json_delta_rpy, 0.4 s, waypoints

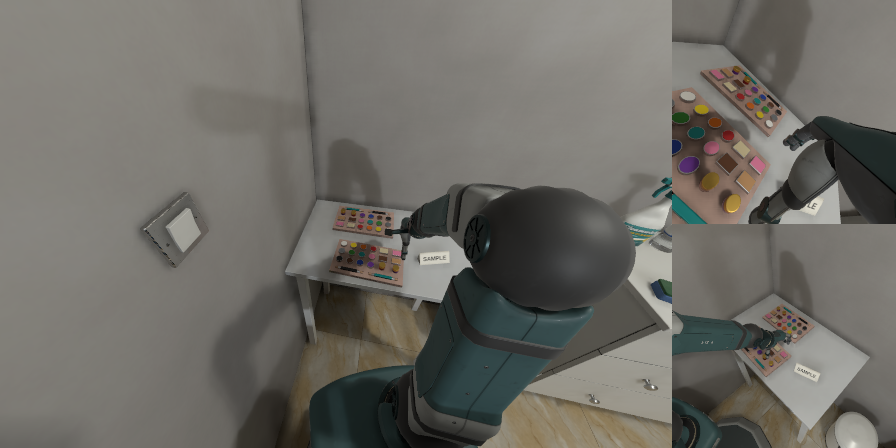R 493 -145 120, 0 0 -100, 94 -34 0, 95, tips 16 -9 124, 20 100 126, 4 102 125. Base. Camera 22 160 687, 72 -11 -68, -15 -99 0

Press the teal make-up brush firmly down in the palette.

{"arm": {"position": {"x": -7.6, "y": 9.3, "z": -6.1}, "rotation": {"roll": 0.2, "pitch": 0.0, "yaw": 0.6}, "grip": 1.00, "thumb": {"thumb_x": -0.7, "thumb_y": -3.2, "thumb_z": -0.3}, "index": {"index_x": 1.8, "index_y": 5.9, "index_z": -2.2}, "middle": {"middle_x": 0.0, "middle_y": 4.1, "middle_z": 0.5}}}
